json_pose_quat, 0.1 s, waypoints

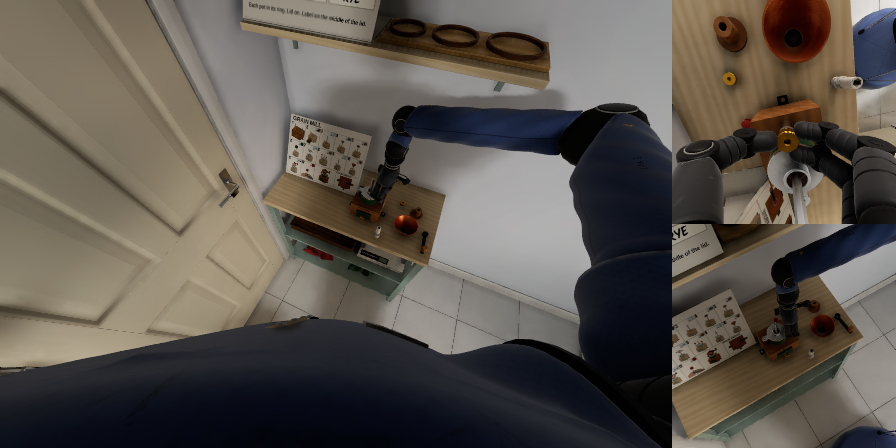R 776 -118 135, 0 1 -100, -84 55 1, 15, tips 0 -18 158, 15 20 159, -15 18 159. Base. Camera 127 4 930, 51 7 -86, 13 -99 0
{"arm": {"position": [0.776, -0.118, 0.135], "rotation": [0.002, -0.474, 0.880, 0.007], "gripper": 0.015, "thumb": [0.000, -0.018, 0.158], "index": [0.015, 0.020, 0.159], "middle": [-0.015, 0.018, 0.159]}, "base": [0.000, 0.000, 0.000]}

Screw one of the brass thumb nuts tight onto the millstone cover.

{"arm": {"position": [0.776, -0.119, 0.136], "rotation": [0.001, -0.383, 0.924, 0.003], "gripper": 0.019, "thumb": [0.000, -0.020, 0.158], "index": [0.015, 0.022, 0.159], "middle": [-0.015, 0.019, 0.159]}}
